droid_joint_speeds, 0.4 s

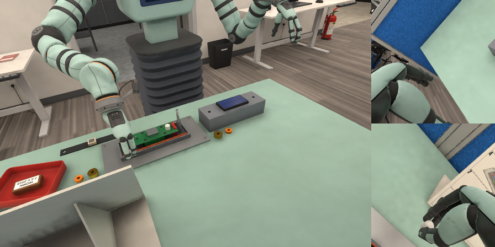R joints 42 49 -45 79 57 -61 55, 582 -304 922, 1 0 -100, 100 -1 1, 9, tips 13 28 104, 18 48 105, 3 50 105. L joints 17 17 18 128 75 -140 54, 413 328 1054, 0 0 -100, -100 0 0, 81, tips 13 10 103, 18 -89 104, 3 -90 105. Torso joints 358. Base. Camera 1010 -301 1293, -75 27 -60, 40 91 -9

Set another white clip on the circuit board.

[-0.27, 0.29, 0.01, 0.88, -0.12, -0.39, 0.65, 1.00, 0.000, 0.003, -0.001, -0.002, -0.003, 0.000, -0.001, -0.002, 0.000, 0.01, 0.00, 0.00, -0.01, 0.00, 0.00, 0.00, 0.00, 0.000, 0.000, 0.000, 0.000, 0.000, 0.000, 0.000, 0.000, 0.000, -0.001, 0.000, 0.000, 0.000]
